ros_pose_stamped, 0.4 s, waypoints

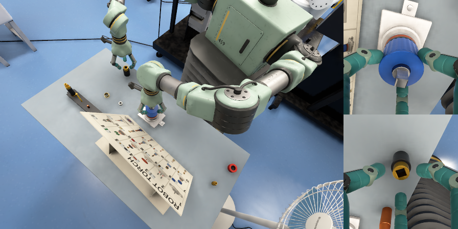R 430 -324 80, 0 0 -100, -100 -4 0, 47, tips 0 -31 146, 27 16 146, -28 16 147. L 460 -38 86, -1 1 -100, -53 -85 0, 51, tips 0 34 146, 27 -18 146, -32 -15 146. Base. Camera 652 236 744, -34 -27 -90, -79 60 12
right_pose: {position: {x: 0.4298, y: -0.3243, z: 0.0802}, orientation: {x: 0.721, y: -0.693, z: 0.000, w: 0.000}}
right_gripper: {position: 0.0471}
right_thumb: {thumb_x: 0.0000, thumb_y: -0.0314, thumb_z: 0.1465}
right_index: {index_x: 0.0266, index_y: 0.0162, index_z: 0.1463}
right_middle: {middle_x: -0.0276, middle_y: 0.0161, middle_z: 0.1466}
left_pose: {position: {x: 0.4605, y: -0.0376, z: 0.0862}, orientation: {x: -0.961, y: 0.277, z: 0.004, w: 0.002}}
left_gripper: {position: 0.0515}
left_thumb: {thumb_x: 0.0000, thumb_y: 0.0335, thumb_z: 0.1461}
left_index: {index_x: 0.0269, index_y: -0.0183, index_z: 0.1460}
left_middle: {middle_x: -0.0316, middle_y: -0.0154, middle_z: 0.1464}
base: {forward: 0.0000, left: 0.0000, turn_left: 0.000}

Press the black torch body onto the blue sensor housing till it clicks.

right_pose: {position: {x: 0.4297, y: -0.3242, z: 0.0803}, orientation: {x: 0.721, y: -0.693, z: 0.000, w: 0.000}}
right_gripper: {position: 0.0466}
right_thumb: {thumb_x: 0.0000, thumb_y: -0.0310, thumb_z: 0.1464}
right_index: {index_x: 0.0268, index_y: 0.0162, index_z: 0.1463}
right_middle: {middle_x: -0.0272, middle_y: 0.0164, middle_z: 0.1467}
left_pose: {position: {x: 0.4596, y: -0.0369, z: 0.0859}, orientation: {x: -0.968, y: 0.250, z: 0.004, w: 0.003}}
left_gripper: {position: 0.0368}
left_thumb: {thumb_x: 0.0000, thumb_y: 0.0185, thumb_z: 0.1415}
left_index: {index_x: 0.0139, index_y: -0.0023, index_z: 0.1390}
left_middle: {middle_x: -0.0076, middle_y: -0.0114, middle_z: 0.1383}
